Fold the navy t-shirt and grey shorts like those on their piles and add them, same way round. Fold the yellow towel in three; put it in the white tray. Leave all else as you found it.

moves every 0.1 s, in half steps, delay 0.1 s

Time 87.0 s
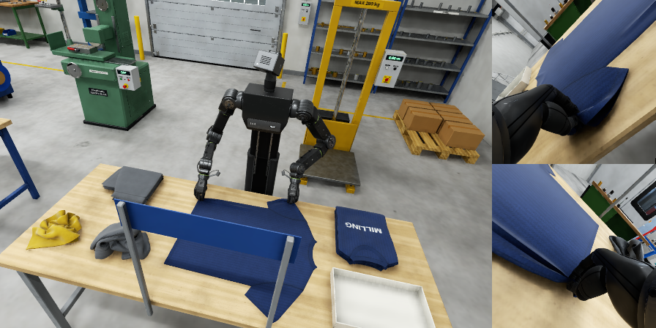C536 R457783550500600501480501402001t512536603i514550605m502548604r489545603l477545592e464733647 L584782554500600501520499598000t510459601i517454605m503452605r489457603l477456592e642719627

R500496502
L500498502
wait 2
B499500500
B492500500
B478500500
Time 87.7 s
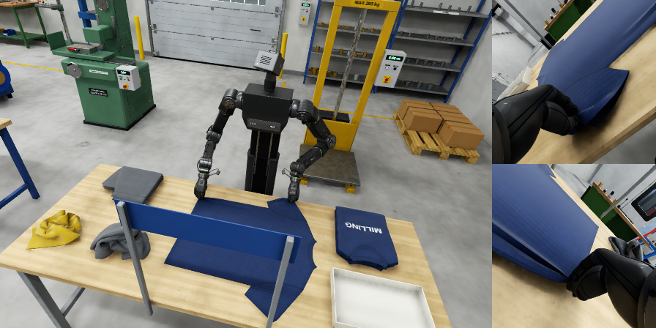C536 R457782550500600501480501402001t512536603i514550605m502548604r489545603l477545592e464733648 L584782554500600501520499598000t510459601i517454605m503452605r489457603l477456592e642718628

B463500500
B450500499
B443500499
B440500499
B444500500
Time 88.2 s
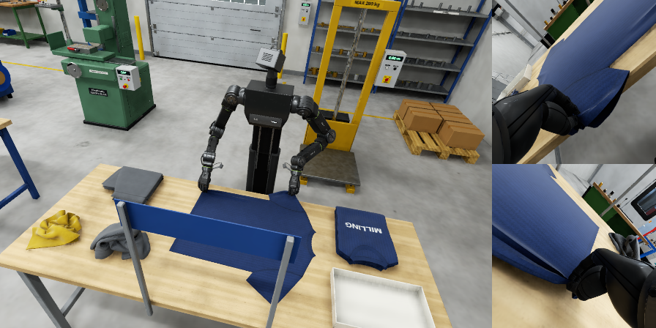C536 R461781573500600501480501402001t512536603i514550605m502548604r489545603l477545592e469733673 L589781577500600500520500598000t510459601i517454605m503452605r489457603l477456592e647718652

B452500499
B464500499
B479500500
hold
hold
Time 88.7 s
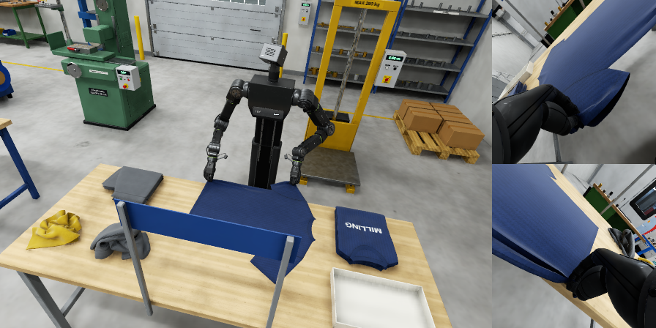C536 R465781592500600500480500402001t512536603i514550605m502548604r489544603l477545592e472733688 L593781596500600500520500598000t510459601i517454605m503452605r489457603l477456592e651719667

hold
hold
hold
hold
hold
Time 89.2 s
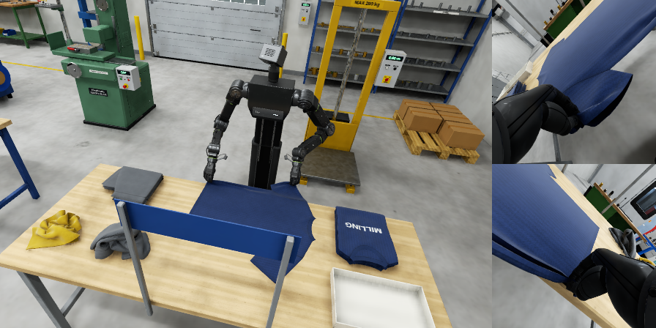C536 R465782591500600501480501402001t512536603i514550605m502548604r489544602l477545592e472733688 L592782594500600501520499598000t510459601i517454605m503452605r490457603l477456592e651718667

hold
hold
hold
hold
hold
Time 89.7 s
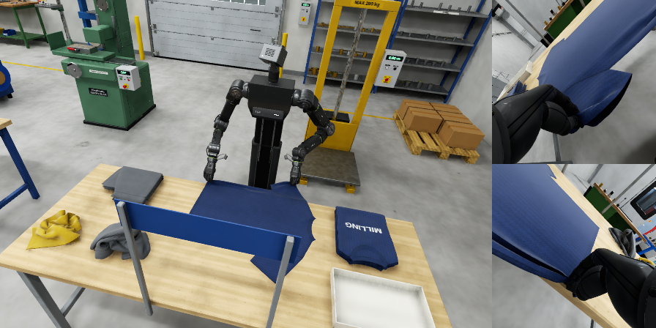C536 R465782591500600501480501402001t512536603i514550605m502548604r489544602l477545592e472733688 L592782594500600501520499598000t510459601i517454605m503452605r490457603l477456592e651718667

hold
hold
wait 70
R500496500 L500488500
R500492500502500500500 L498476496502500500500
R500488500504500498500 L497458492
